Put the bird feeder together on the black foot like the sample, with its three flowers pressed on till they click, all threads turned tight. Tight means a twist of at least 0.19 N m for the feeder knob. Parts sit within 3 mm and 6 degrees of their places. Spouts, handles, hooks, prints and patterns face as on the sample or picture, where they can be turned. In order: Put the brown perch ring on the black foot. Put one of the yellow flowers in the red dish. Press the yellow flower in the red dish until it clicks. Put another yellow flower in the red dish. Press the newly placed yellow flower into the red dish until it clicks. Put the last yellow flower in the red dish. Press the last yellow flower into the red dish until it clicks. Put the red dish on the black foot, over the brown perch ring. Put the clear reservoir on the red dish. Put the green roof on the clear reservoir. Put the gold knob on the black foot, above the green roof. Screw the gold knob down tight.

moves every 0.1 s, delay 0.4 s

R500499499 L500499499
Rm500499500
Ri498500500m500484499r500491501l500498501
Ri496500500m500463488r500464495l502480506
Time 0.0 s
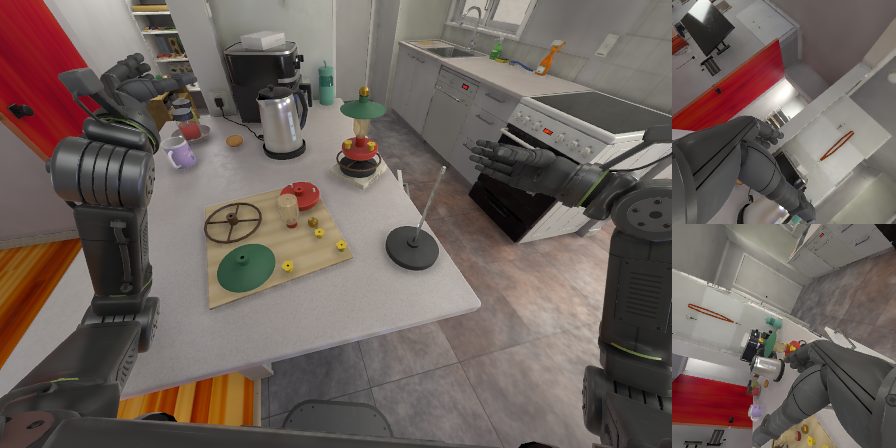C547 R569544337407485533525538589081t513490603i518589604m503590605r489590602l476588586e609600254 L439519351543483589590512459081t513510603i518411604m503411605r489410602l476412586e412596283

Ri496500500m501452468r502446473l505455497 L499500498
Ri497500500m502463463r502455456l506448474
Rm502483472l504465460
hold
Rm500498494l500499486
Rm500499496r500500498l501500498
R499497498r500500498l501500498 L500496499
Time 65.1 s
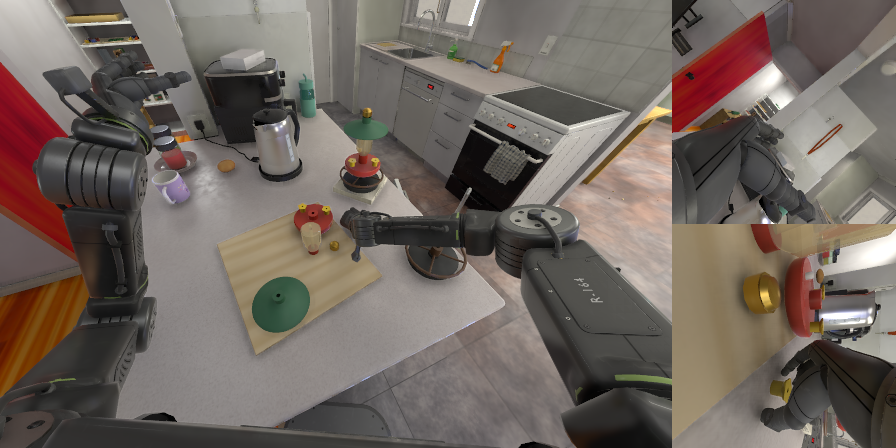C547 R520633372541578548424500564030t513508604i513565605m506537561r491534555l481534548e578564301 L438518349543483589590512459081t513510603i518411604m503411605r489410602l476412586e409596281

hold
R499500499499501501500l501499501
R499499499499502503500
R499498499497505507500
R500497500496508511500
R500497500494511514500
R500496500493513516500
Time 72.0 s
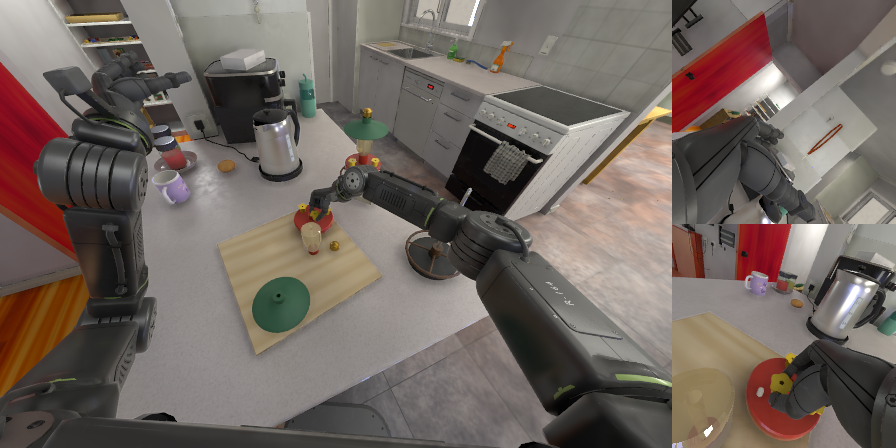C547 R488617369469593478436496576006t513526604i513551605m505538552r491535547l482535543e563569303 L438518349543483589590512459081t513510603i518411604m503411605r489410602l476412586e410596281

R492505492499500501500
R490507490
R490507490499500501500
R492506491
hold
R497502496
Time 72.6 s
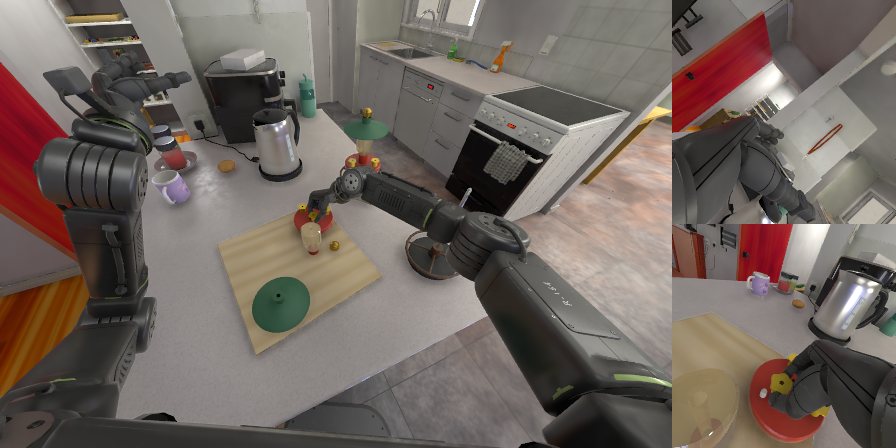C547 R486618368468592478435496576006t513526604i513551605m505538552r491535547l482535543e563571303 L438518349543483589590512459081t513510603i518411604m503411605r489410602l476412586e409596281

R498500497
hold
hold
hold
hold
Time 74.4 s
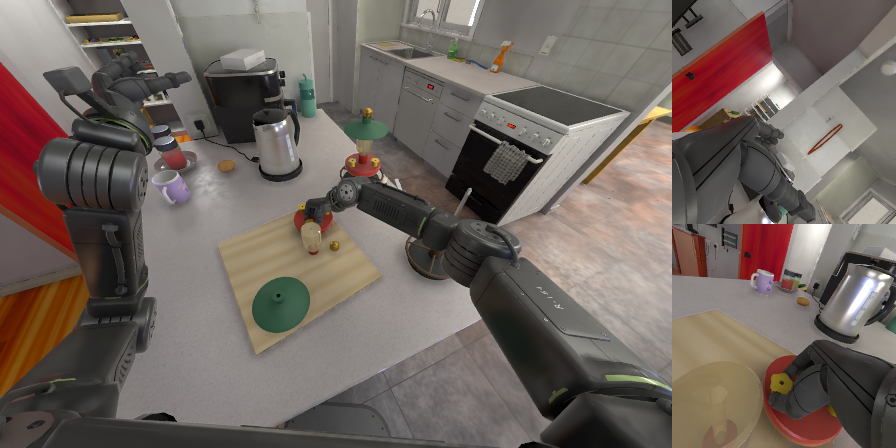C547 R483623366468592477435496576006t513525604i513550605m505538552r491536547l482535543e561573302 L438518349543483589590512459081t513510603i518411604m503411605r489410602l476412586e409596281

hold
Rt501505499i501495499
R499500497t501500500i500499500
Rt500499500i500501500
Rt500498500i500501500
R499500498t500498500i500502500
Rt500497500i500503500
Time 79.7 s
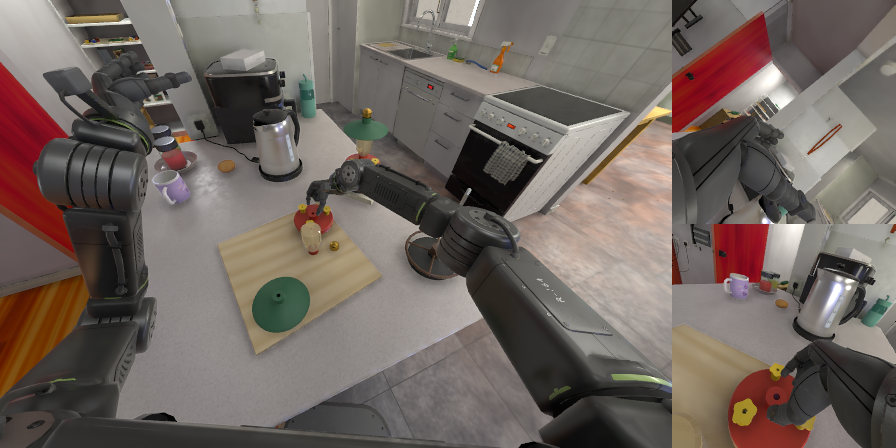C547 R486614377463591482448496585025t510513605i513565605m505537562r491534555l481534549e558568304 L438518349543483589590512459081t513510603i518411604m503411605r489410602l476412586e409596281

hold
hold
R497502496
R495505494
R492510493
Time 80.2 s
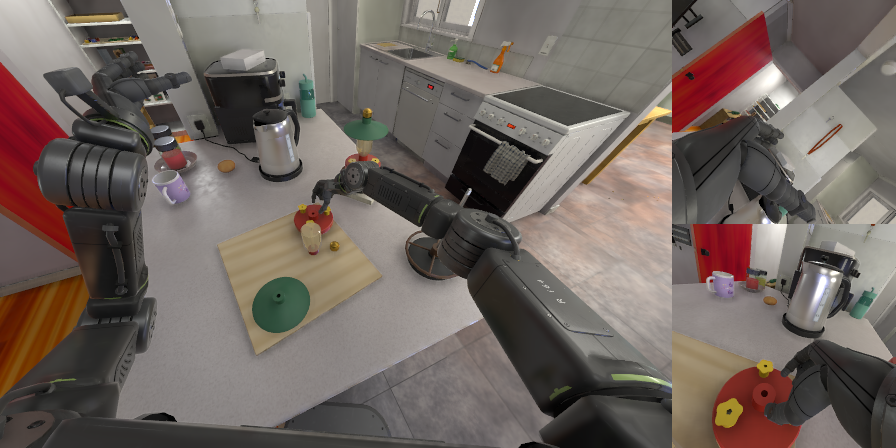C547 R489615379460590484454496589025t512514604i513565605m505537562r491534555l481534549e559569304 L438518349543483589590512459081t513510603i518411604m503411605r489410602l476412586e409596281

R490514492t501502500i500497500l501499501
R491515492t501505500i500495500
R493514493
R496511494t500504500i500495500
R498507496t500504500i500495500
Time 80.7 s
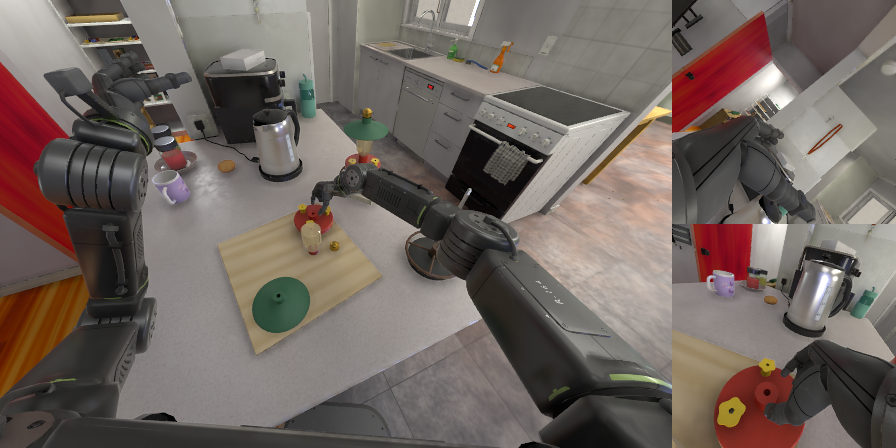C547 R487618378460590483454496589025t512514604i513565605m505537562r491534555l481534549e558570303 L438518349543483589590512459081t513510603i518411604m503411605r489410602l476412586e409596281

R499504496i500495500
Rt500502500i500497500
Rt500507499i501492498m500500499r500500499l500500499
R499500497t501513497i502487496m500500497r500500497l500500498
Rt501515496i502486495l501500498
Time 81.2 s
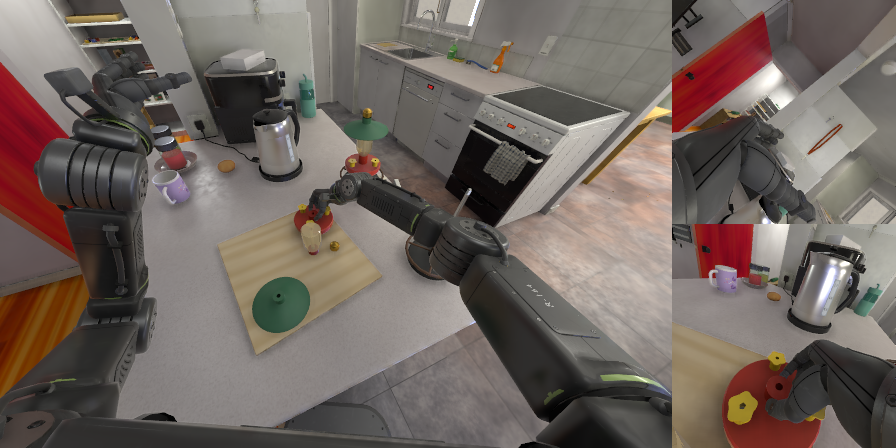C547 R485623377460590484454496589017t513518604i513559606m505537562r491534555l482533550e556573303 L438518349543483589590512459081t513510603i518411604m503411605r489410602l476412586e409596281

Rt501516496i502485496m500500497l501500498
Rm500500497r500500498l501501498
Rr500500498
Rm500500497r500500498l500500498
hold
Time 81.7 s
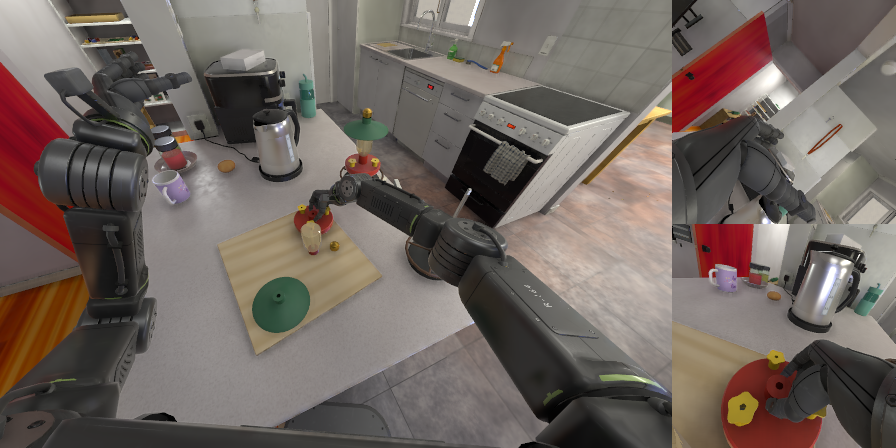C547 R485623377460590483454496589015t513520604i513557605m505537560r492534553l482533548e556573302 L438518349543483589590512459081t513510603i518411604m503411605r489410602l476412586e409596281

R500497497m500500498r500500498l500500498
R500494497m500500498r500500498
R502487496e505492502
R507478494501502500500
R515469491501505500500m500501498r500501499l500501499
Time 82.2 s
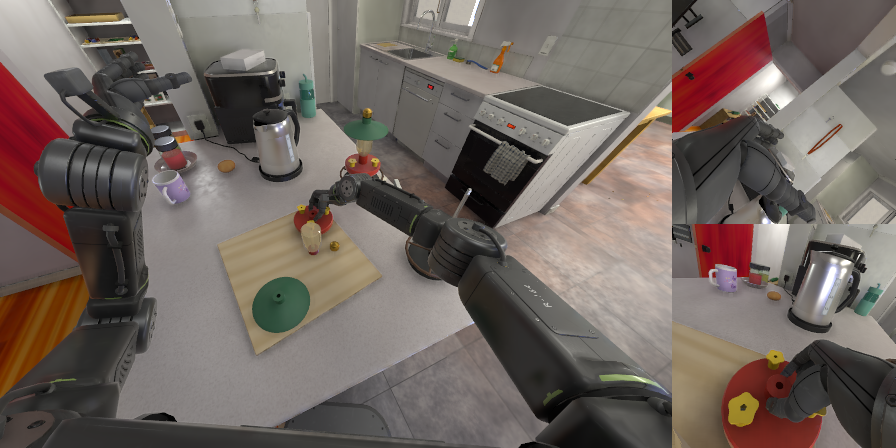C547 R485623377460590484454496589015t513520604i513557605m505537556r492533551l482533545e556573303 L438518349543483589590512459081t513510603i518411604m503411605r489410602l476412586e409596281

R526462486500508500500
R535457482500510500500
R542455480500512500500
R545454478500514500500r500501499l500501499e556471487
R547454478499515500500
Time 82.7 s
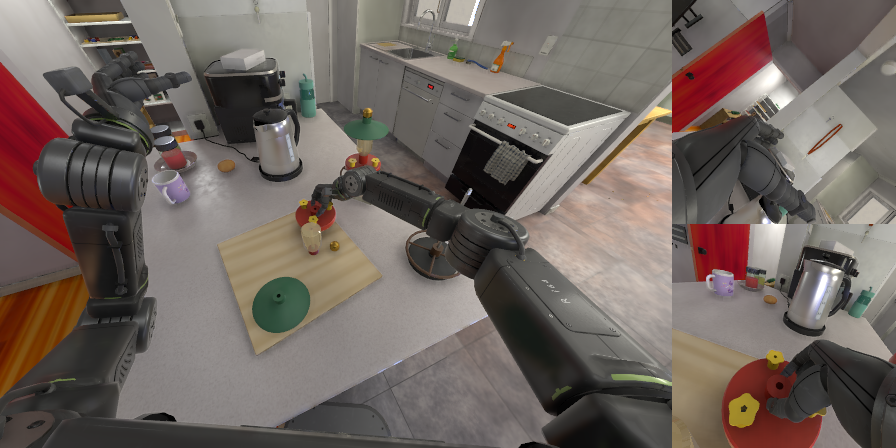C548 R489616376459590486457495590015t513520604i513557605m505538553r492534548l482534544e562569303 L438518349543483589590512459081t513510603i518411604m503411605r489410602l476412586e410596281

R548454478499515500500
R548454478499515499500
R548454478499514499500
R548454478500514499500
R548454478500514500500
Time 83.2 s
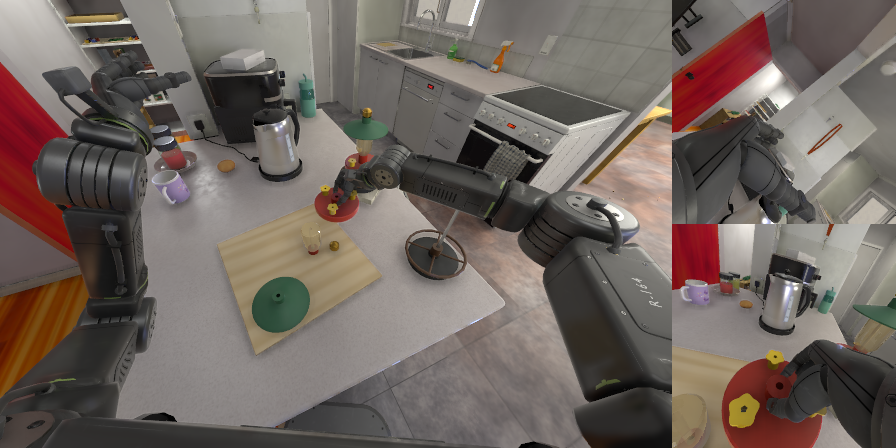C547 R506597369457590494475495597015t512520604i513557605m505538552r492535547l482535543e586557299 L438518349543483589590512459081t513510603i518411604m503411605r489410602l476412586e409596281

R548454478500515500500e533479471
R548454478499515500500e530478470
R547454478499515500500
R547456478499514500500
R547459479499514499500
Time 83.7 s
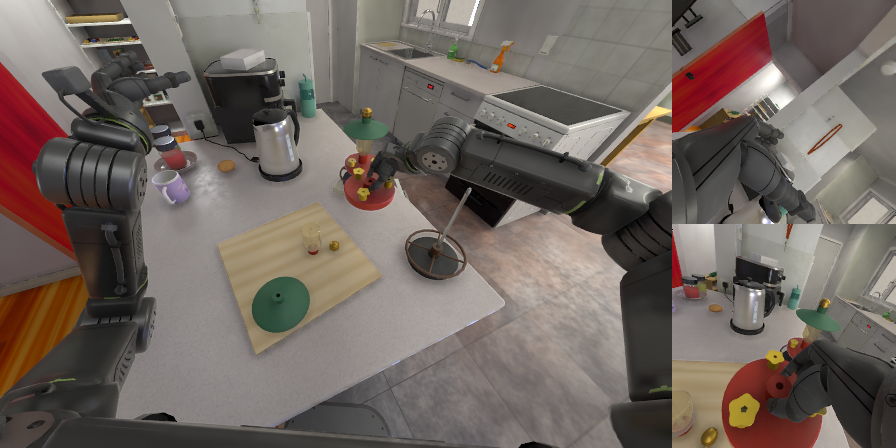C547 R527578361457590503496494600015t512520604i513557605m505538552r492535547l482536543e604547289 L437518349543483589590512459081t513510603i518411604m503411605r489410602l476412586e409596281

R547466479499514499500
R545475480500513499500
R544485480500512500500
R544494480500511500500t503515496r499501500
R542500481499510500500
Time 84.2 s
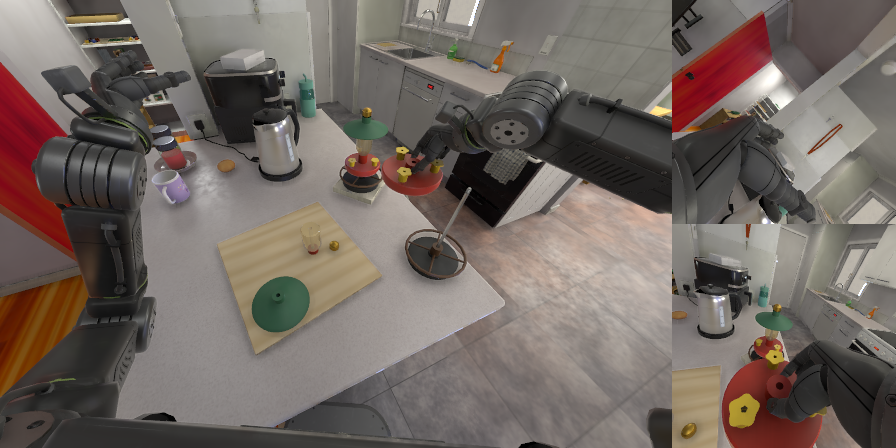C547 R549559352458590513519495598015t512520604i513557605m505538552r492535547l482536543e617538273 L437518349543483589590512459081t513510603i518411604m503411605r489410602l476412586e409596281

R538503483499509499500
R530503486499507499500
R521502490500505499500
R512501493500503500500
R505500496500502500500
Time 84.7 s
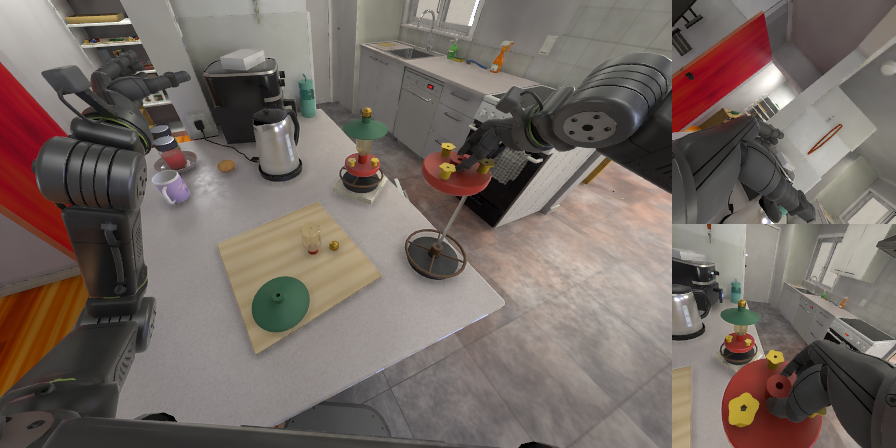C547 R566556346460590519533495594015t513520604i513557605m505538552r491536547l482536543e624539262 L437518349543483589590512459081t513510603i518411604m503411605r489410602l476412586e409596281

R501500497
hold
hold
hold
R498500499e500497500
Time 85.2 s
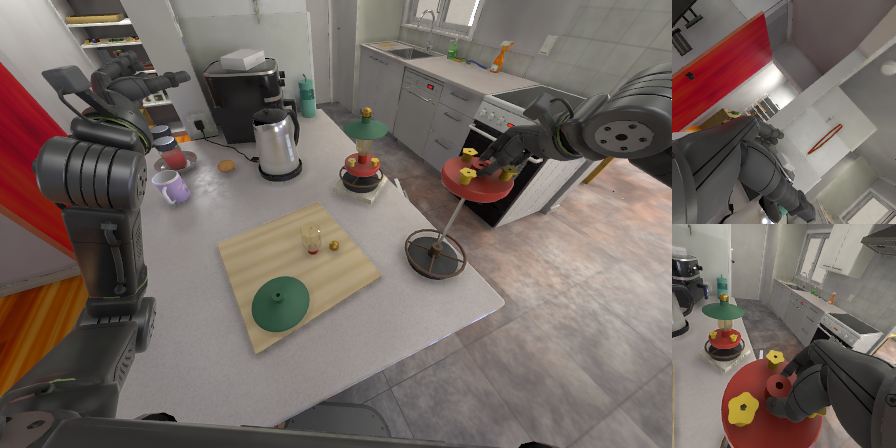C547 R574557343462590521539495592015t513520604i513557605m505538552r491536547l481536543e627541255 L437518349543483589590512459081t513510603i518411604m503411605r489410602l476412586e409596281

R498502499e500498500
R498503498
R498505498
R499505498
R499505498
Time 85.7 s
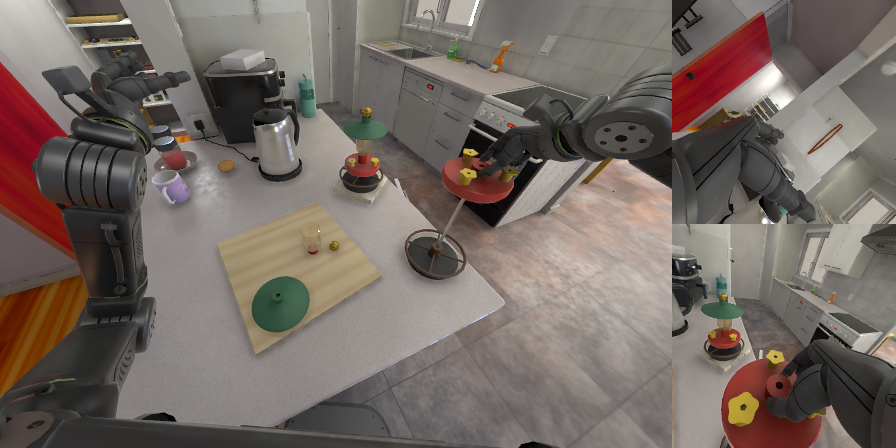C547 R574557343462590521539495592015t513520604i513557605m505538552r491536547l481536543e627541254 L437518349543483589590512459081t513510603i518411604m503411605r489410602l476412586e409596281

R499505498
R498505499
R498504499
hold
hold
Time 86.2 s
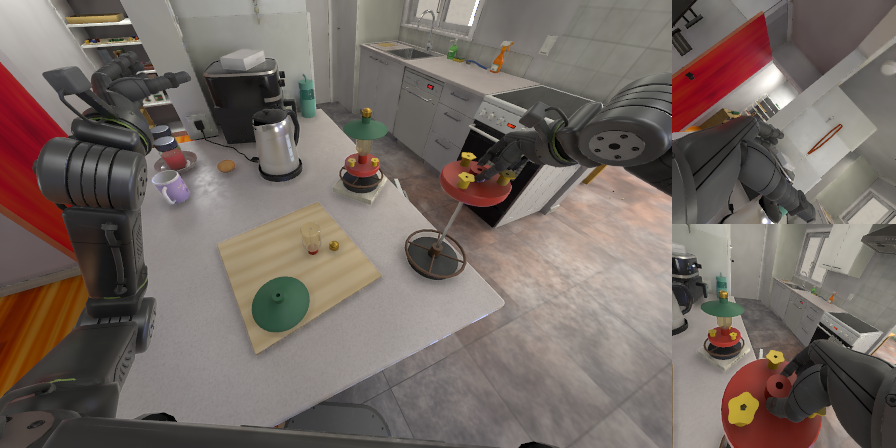C547 R574559342462590521539495592015t513520604i513557605m505538552r491536547l481536543e627541254 L437518349543483589590512459081t513510603i518411604m503411605r489410602l476412586e409596281

hold
R498503498
R498508498
R498521497
R499534497500501500500
R499548498500502500500
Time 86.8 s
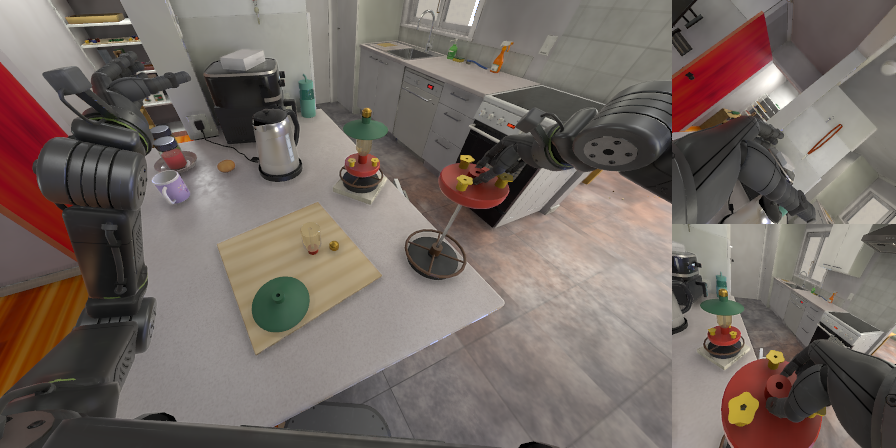C547 R574561343462590521539495592015t513520604i513557605m505538552r491536547l481536543e627542254 L437518349543483589590512459081t513510603i518411604m503411605r489410602l476412586e409596281

R499557498500503500500
R498563498500503500500
R498565498500503500500
R498565497500503500500
R498562497500503500500e497516507
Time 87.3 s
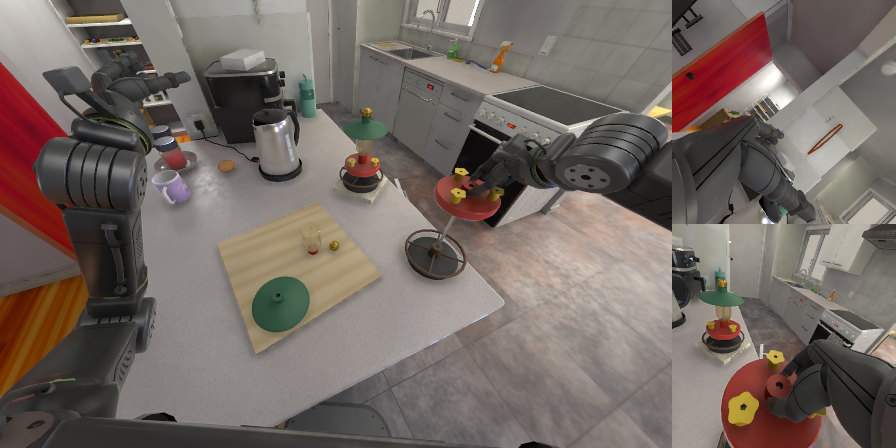C547 R574571342462590521540495592015t513520604i513557605m505538552r491536547l481536543e628545252 L437518349543483589590512459081t513510603i518411604m503411605r489410602l476412586e409596281

R498553497e497513507
R498542498e496510509
R498527498500501499500
R499515498t501511498i501489497
R499506498t500504499i500496499
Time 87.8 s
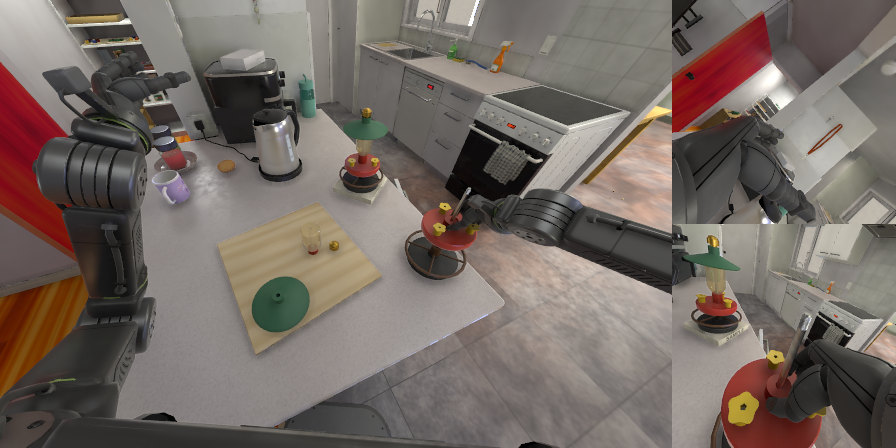C547 R574600342463590523544496590015t514520604i513557605m505538552r491536547l481536543e628553253 L437518349543483589590512459081t513510603i518411604m503411605r489410602l476412586e409596281

R499503498t500499500i500501500
Rt500499500i500501500
Rt500498500i500502500
Rt500498500i500502500
Rt500495500i501505500m500500502r500499501l500499501
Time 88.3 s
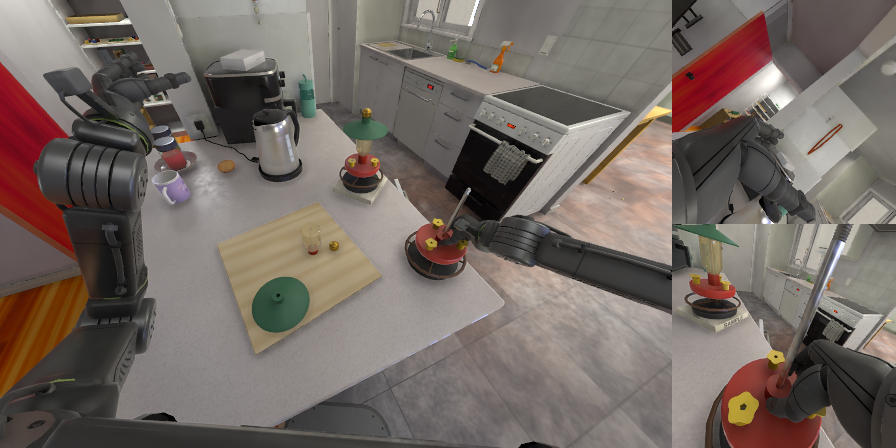C547 R574610342464590523545495589016t513519604i513558605m505538552r491536547l481536543e627555254 L437518349543483589590512459081t513510603i518411604m503411605r489410602l476412586e409596281

Rt500496500i500505500m500499505r500499504l501498502
Ri500503500r500499503l501497504
Rt499499500m500500505r500499506l500499504
R499497499m500500505
R499493499r500499504l500500501
R502487497m500499503r500500502l501500501
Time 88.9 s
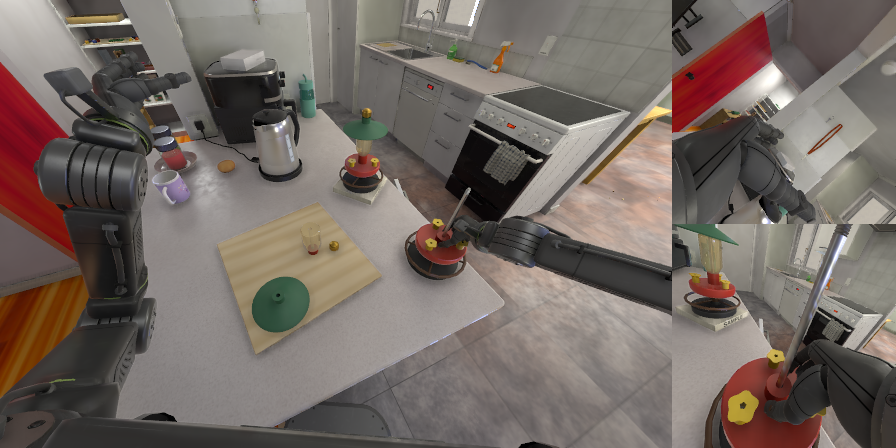C547 R574610342464590523545495589024t513514604i513564606m505537555r491535549l482534544e627555254 L437518349543483589590512459081t513510603i518411604m503411605r489410602l476412586e409596281

R507480494l501500501
R512475488m500500501
R515472481500498500500l500500501
R512475470500496500500t500495500i499506500l500500501
R505480460500494499500t500489500i499511500l500500501
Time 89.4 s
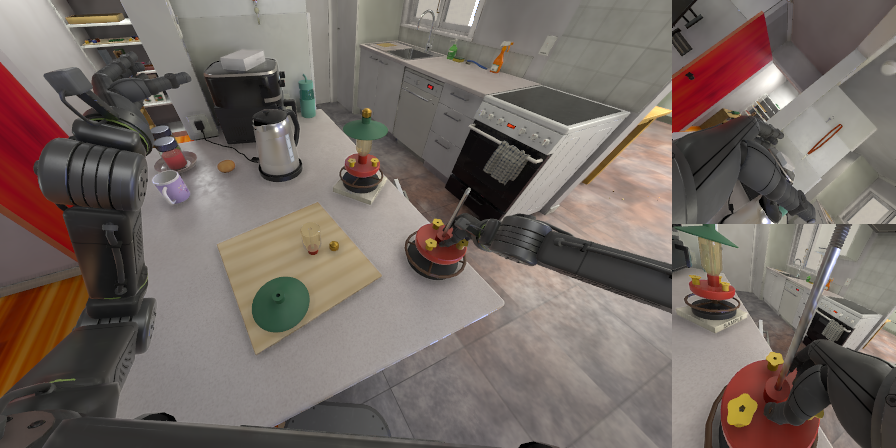C547 R574607342464590523545495589024t513514604i513564606m505537561r491534555l482533548e628554253 L437518349543483589590512459081t513510603i518411604m503411605r489410602l476412586e409596281

R491487456500492499500t500486500i500514500l500500501
R476493459500489498500
R461498472500488498500
R449502489500487498500
R441504506500487498500
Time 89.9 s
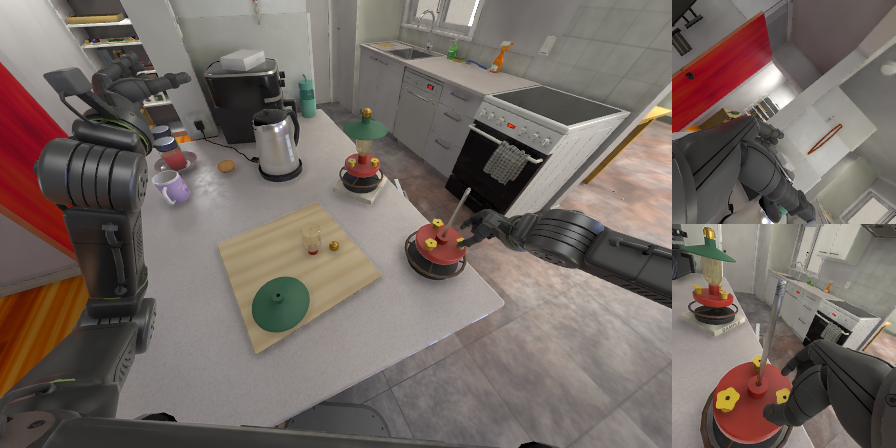C547 R579598333463590522542495590031t512510604i512569606m505537562r491534555l482533549e630551241 L437518349543483589590512459081t513510603i518411604m503411605r489410602l476412586e409596281

R435505517500487499500e485506565
R433506523500487499500
R431506524500487498500
R431506525500487498500
R431505525500487498500
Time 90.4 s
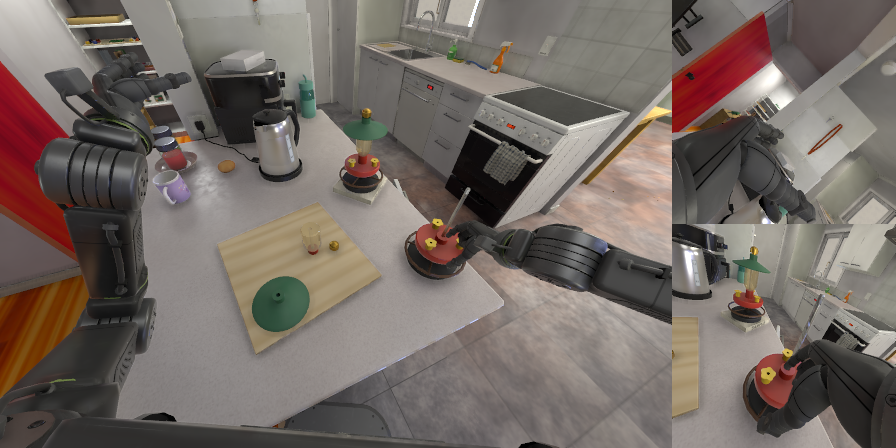C547 R564597324463591516527494596046t513499604i513579606m505537562r491534555l482533549e630551244 L437518349543483589590512459081t513510603i518411604m503411605r489410602l476412586e409596281

R431506525501487499500e457506558
R431506525501487499500
R431506526501487499500
R432506526501487498500
R435505525501488498500e448503538
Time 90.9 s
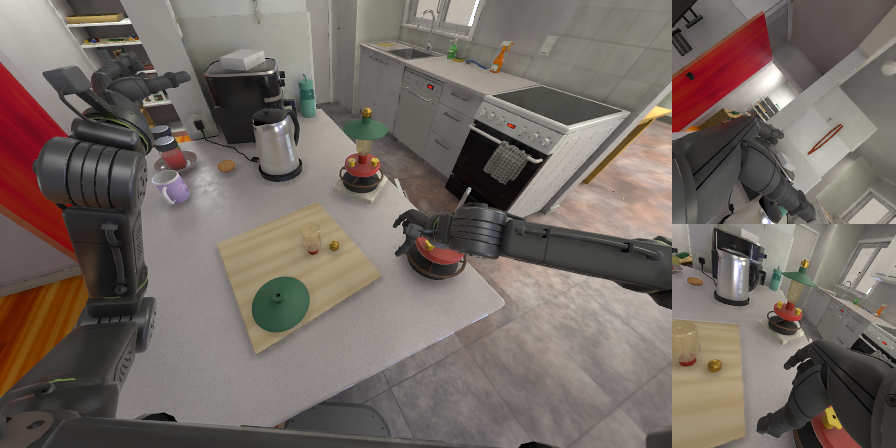C547 R534599335463593508506494600046t513499604i513579606m505537562r491534555l482533549e614554278 L437518349543483589590512459081t513510603i518411604m503411605r489410602l476412586e409596281

R440505522501489499500e451502531
R451504518501491499500e459500523
R464503513501494500500
R477501508501496500500
hold
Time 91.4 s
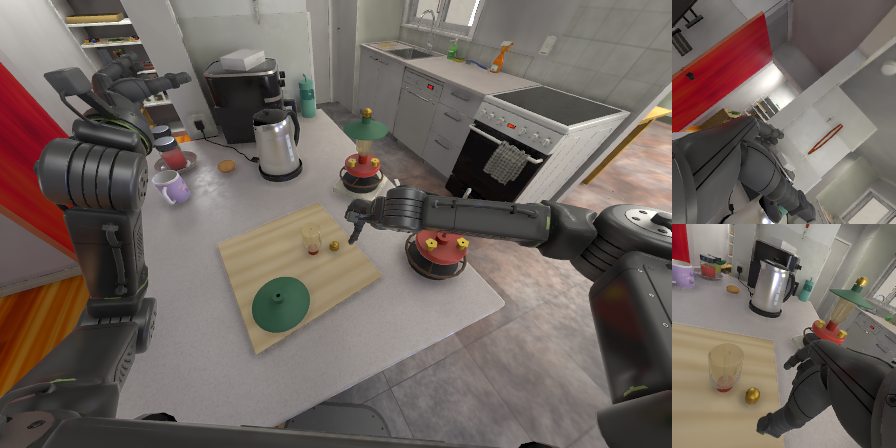C547 R507602346465594501488494599046t513499604i513579606m505537562r491534555l482533549e593555296 L437518349543483589590512459081t513510603i518411604m503411605r489410602l476412586e409596281

R495500501
R498500499500500500500
hold
hold
R495503498
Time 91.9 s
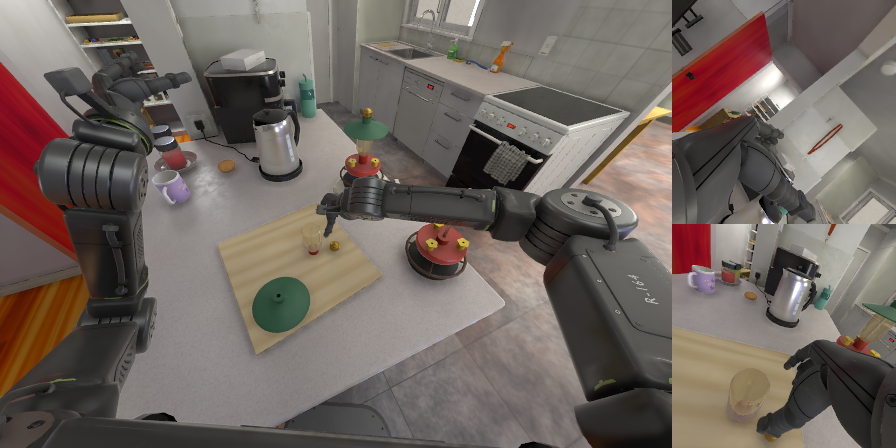C547 R495603351465594499480493598046t513499604i513579606m505537562r491534555l482533549e585556300 L438518349543483589590512459081t513510603i518411604m503411605r489410602l476412586e409596281

R491506497
R484510495
R479514494t500503500i500498500
R479516494t500505500i500496500
R484516495t500505500
R490513496t500505500i500496500
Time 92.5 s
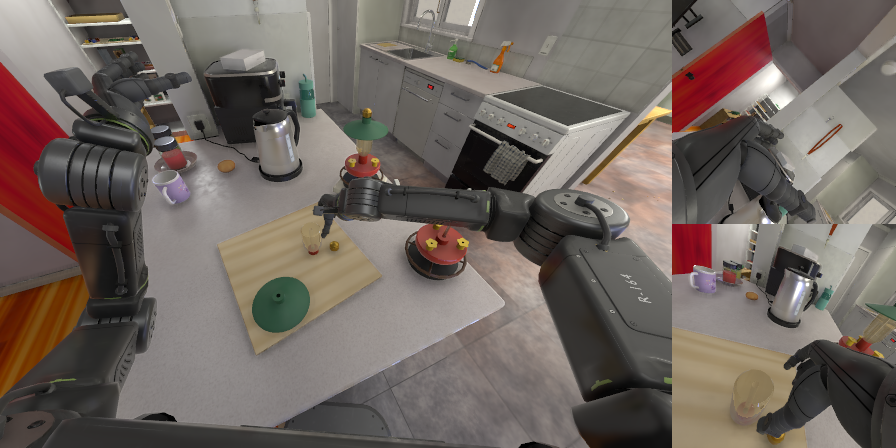C547 R493604351465594499480493598046t513499604i513579606m505537562r491534555l482533549e583556301 L438518349543483589590512459081t513510603i518411604m503411605r489410602l476412586e409596281

R495509497t500505500i500496500
R497506497
Rt500504500i500496500
Rt500503500i500496500
Rt500504500i500496500
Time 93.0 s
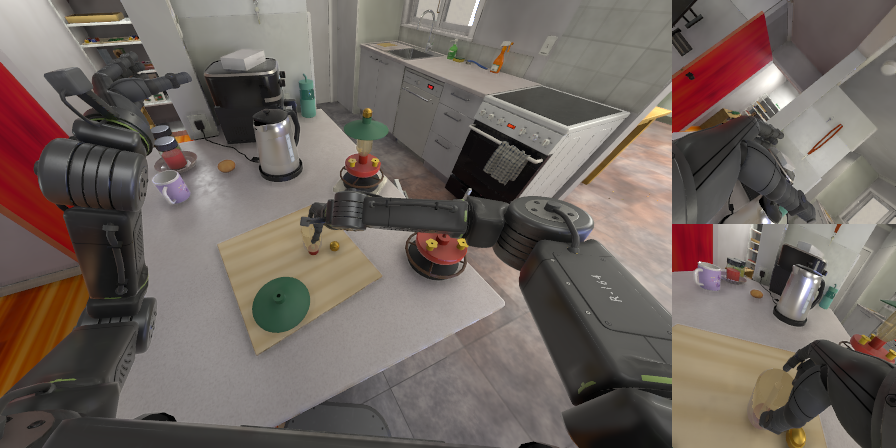C547 R487610349465594499480493598038t513505604i513575606m505537562r491534555l482533549e578561302 L438518349543483589590512459081t513510603i518411604m503411605r489410602l476412586e409596281

R499500499t500502500i500499500
Rt500507500i500493500m500500499r500500499l501500499
Rt501513499i501487499m500500497r500500497l501500498
Rt501515499i501485499
Rt501516498i501484498m500500497l501500498
Rm500500497r500500498l501500498
R499498498r500500498
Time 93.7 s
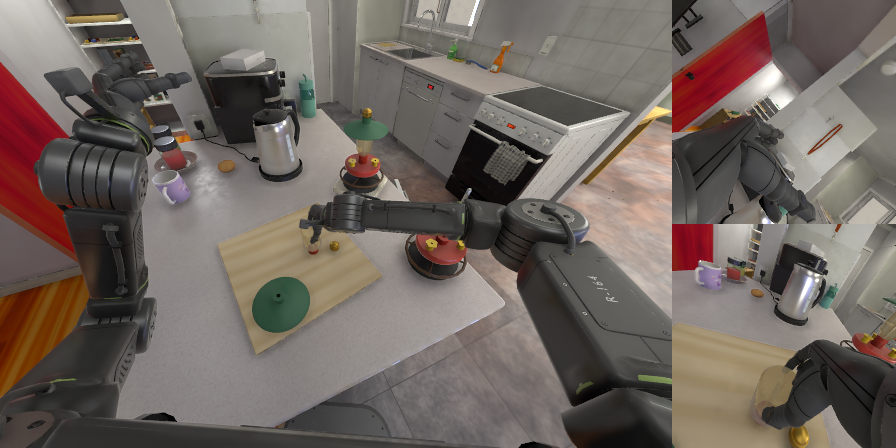C547 R487611349465594499480493598032t512509605i513570606m505537562r491534555l482533549e577562302 L438518349543483589590512459081t513510603i518411604m503411605r489410602l476412586e409596281

R499495498m500500497r500500498l500500498
R502488498
R507479498500501499500m500500498r500500498l500500498e510485499
R516471497500502499500m500500498r500501498e517479497
R526463496500504500500
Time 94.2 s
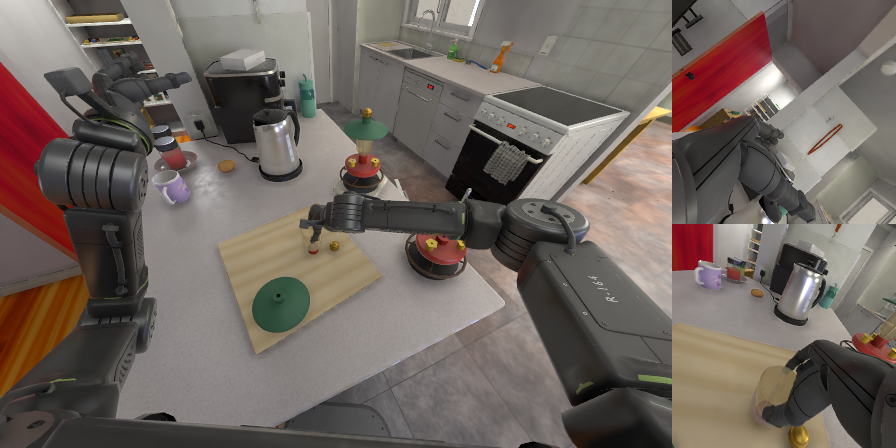C547 R487611349465594499480493598031t513510605i512570606m505537557r492534551l483533546e577561302 L438518349543483589590512459081t513510603i518411604m503411605r489410602l476412586e409596281

R536459496500506500500
R544456495500507500500m500501498r500501498l500501499
R549456495500507500500
R550455494499507500500e541475476 Le503500503
R551456494499507499500
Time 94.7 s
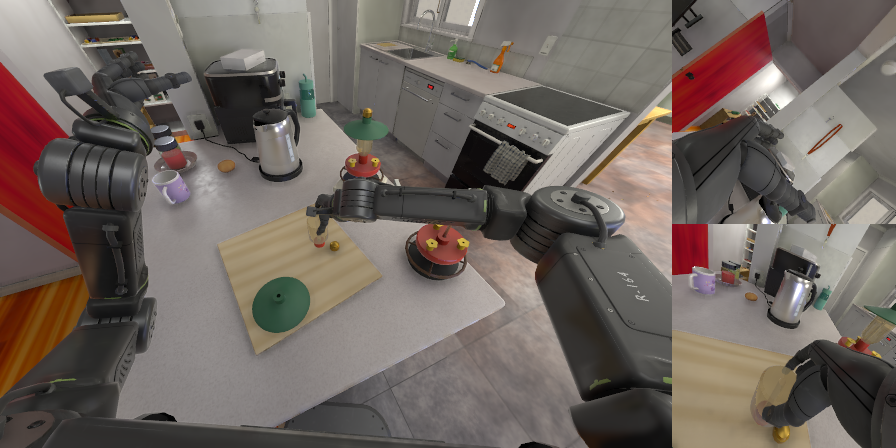C547 R493600349465594501483493598031t513510605i512570606m505537554r492534549l482533544e582555301 L438518349543483589590512459081t513510603i518411604m503411605r489410602l476412586e410596281

R551455494499508499500
R551455494500508499500
R551455494500508500500
R552455494500508500500
R552455494500508500500e528484467
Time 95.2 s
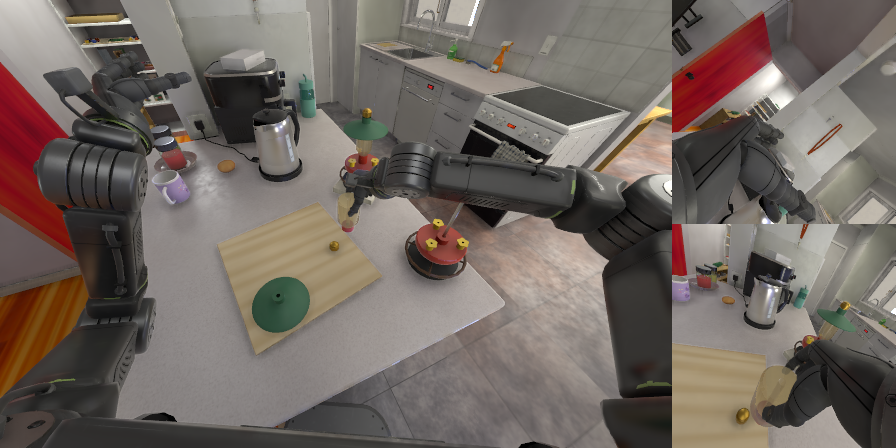C547 R514582347465594504493493600031t513510605i512569606m505538552r492535547l482534543e598545293 L437518349543483589590512459081t513510603i518411604m503411605r489410602l476412586e409596281

R551455495500508500500
R551455495500507500500
R551457495499507499500
R551459494499507499500
R550466494500507499500e515491472
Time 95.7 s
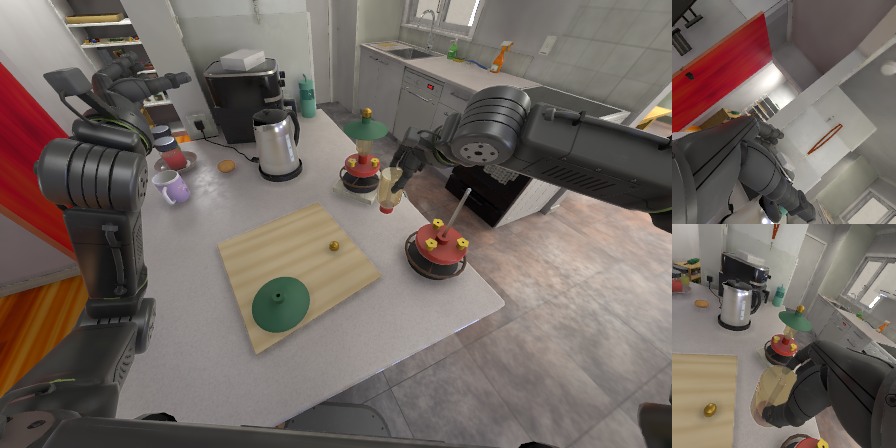C547 R535564346466594508505493600031t513510605i512569606m505538552r492535547l482534543e611538280 L437518349543483589590512459081t513510603i518411604m503411605r489410602l476412586e409596281

R548475494500507500500e514493472
R545485495500507500500
R540494495500506500500t500516498i502484498r500501499l500501500
R533500496
R523503497500503499500
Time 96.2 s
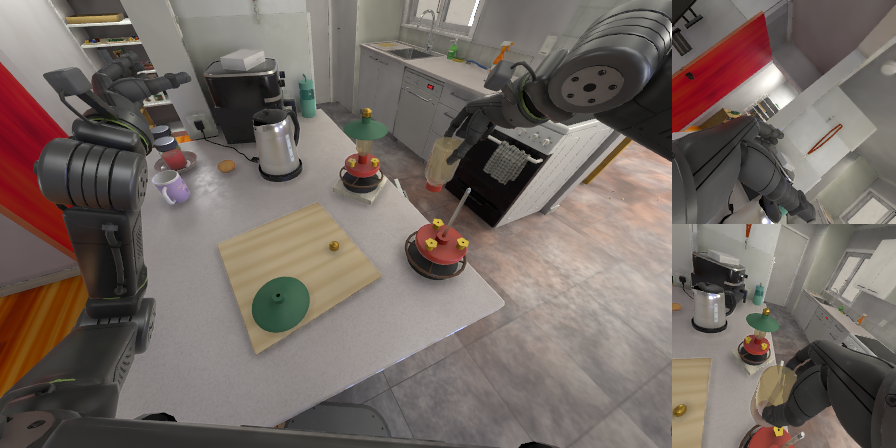C547 R559546344467594512516493598031t513510605i512569606m505538552r492535547l482534543e621532265 L437518349543483589590512459081t513510603i518411604m503411605r489410602l476412586e409596281

R514502498
R506501498
hold
hold
hold
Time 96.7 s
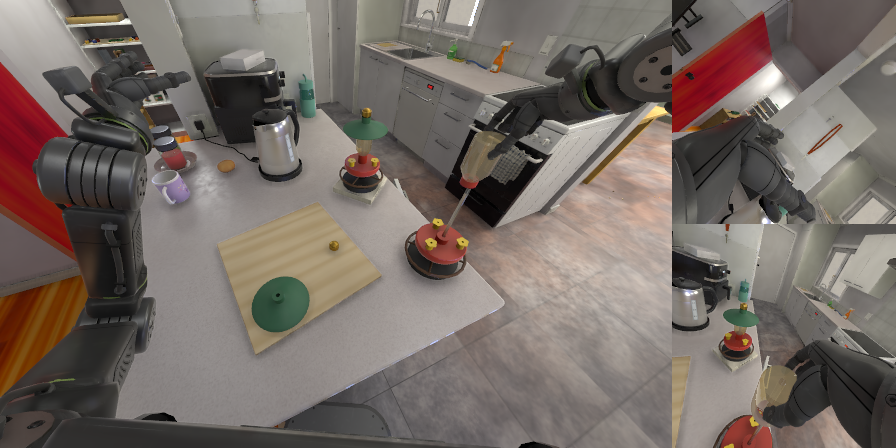C547 R572545343468594513522494597031t512510605i513569606m505538552r492536547l482535543e624534258 L437518349543483589590512459081t513510603i518411604m503411605r489410602l476412586e409596281

hold
hold
R497499498
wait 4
R498501498t502516498
R498503498
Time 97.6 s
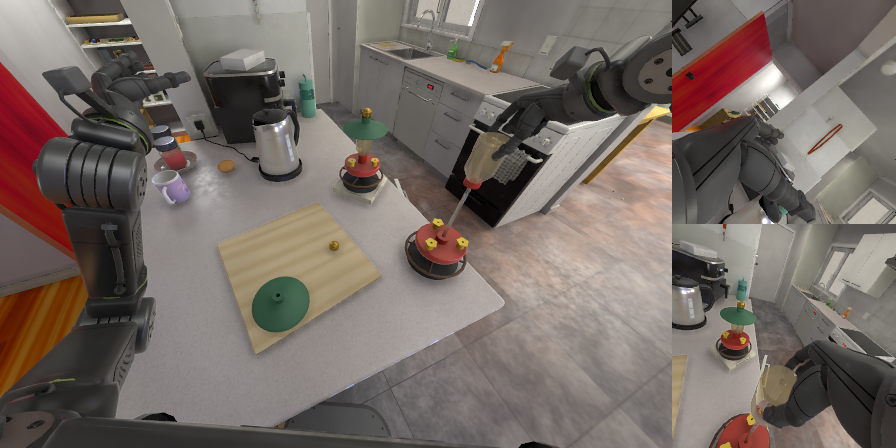C547 R573545343468594513522494597031t512510605i513569606m505538552r492536547l482535543e625534258 L437518349543483589590512459081t513510603i518411604m503411605r489410602l476412586e409596281

R498505497
R498506498
R498506498
R498507498
R498506498
hold
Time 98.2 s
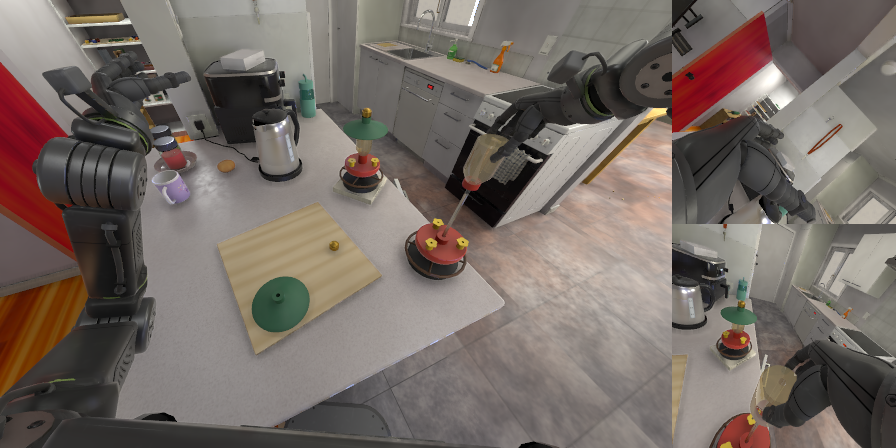C547 R573546343469594513522493597031t512510605i513569606m505538552r492536547l482535543e625535257 L437518349543483589590512459081t513510603i518411604m503411605r489410602l476412586e409596281

hold
hold
hold
R499503499
R499508499
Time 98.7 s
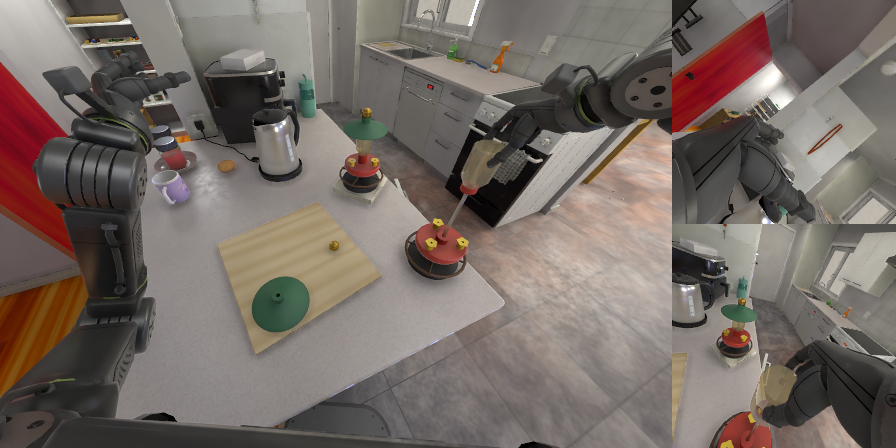C547 R573549342468594513522494597031t512510605i513569606m505538552r492536547l482535543e625536257 L437518349543483589590512459081t513510603i518411604m503411605r489410602l476412586e409596281

R499521498
R499534498
R499549498
R499558499e505517492
R499561499e505516492
R498561498
R498552497
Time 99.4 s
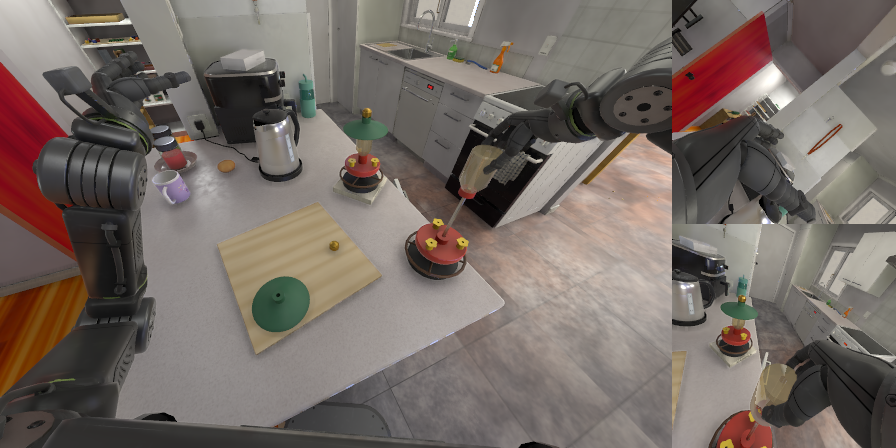C547 R573554343469594513522494597031t513510605i514570606m505538552r492536547l482535543e626538256 L437518349543483589590512459081t513510603i518411604m503411605r489410602l476412586e409596281

R498542498
R498527498
R498515498t501512499i500488499
R498507498t500504500i500496500
Rt500499500i500501500
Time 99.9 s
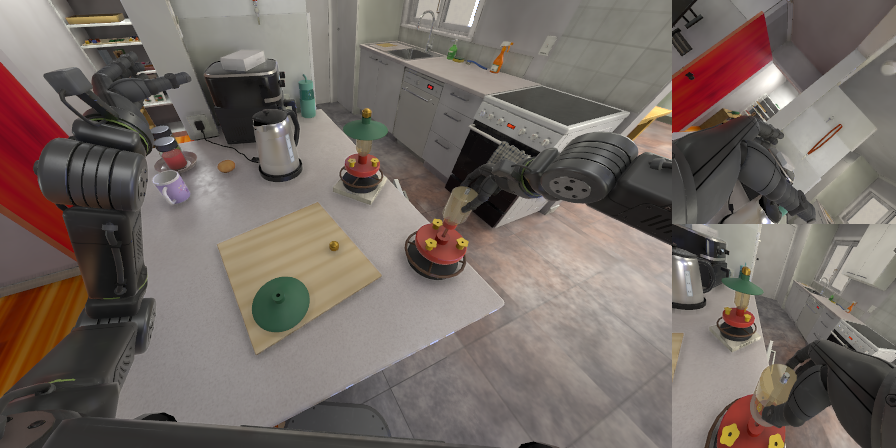C547 R573581343468594513522494597031t513510605i513569606m505538552r492536547l482535543e628545253 L437518349543483589590512459081t513510603i518411604m503411605r489410602l476412586e409596281

Rt500499500i501501500
Rt500498500i500502500
Rt500498500i500502500
Rt500494500i500506500m500500502r500499501l500500501
Rt500492500i500508500m500499505
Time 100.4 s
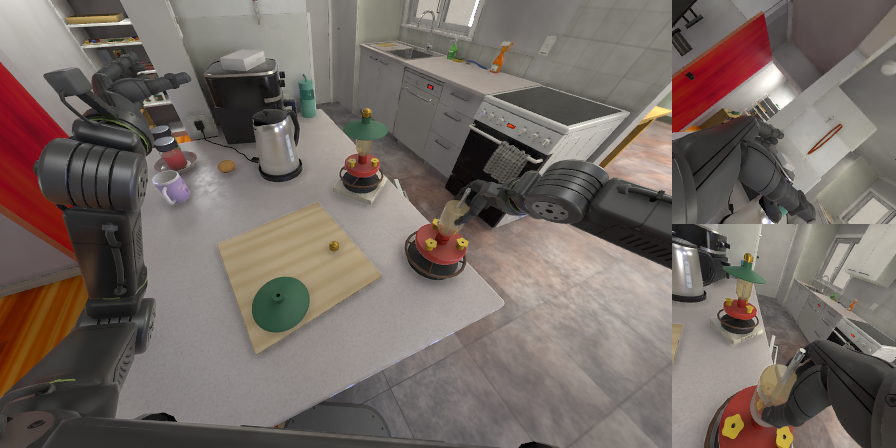C547 R573586342468594513522494597034t513508605i513571606m505538552r492536547l482535543e628547253 L437518349543483589590512459081t513510603i518411604m503411605r489410602l476412586e409596281

Ri500506500r500500504l500498504
Rm500500505r500499503l501497504
R501499498m500500505r500499506l501498505
R504497498i499500500l500500503
R510493495m500499503l500501502
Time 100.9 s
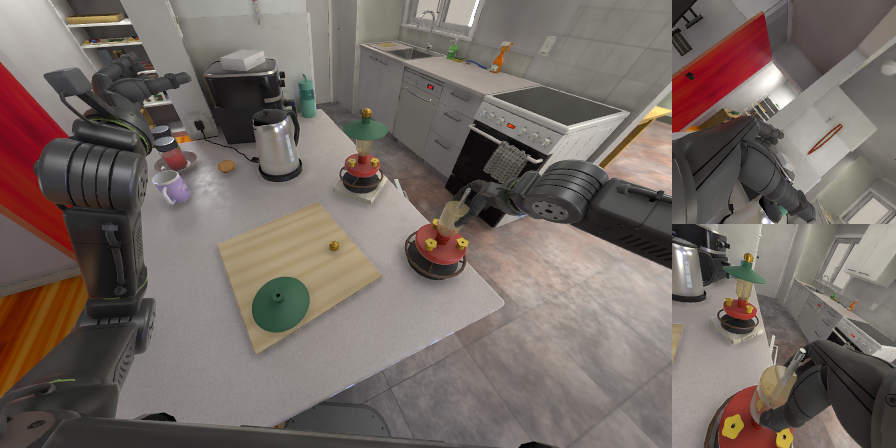C547 R573586342468594513522494597043t513502605i513578606m505537555r492535548l481535544e628547253 L437518349543483589590512459081t513510603i518411604m503411605r489410602l476412586e409596281

R517489492r500500502l500500501
R520486484500498500500t500505500i500495500m500500501r500500502l501500501
R521486473500496500500t500510500i500490500
R514489462500492501500t500511500i500490500
R503494452500489501500t500503500i500501500
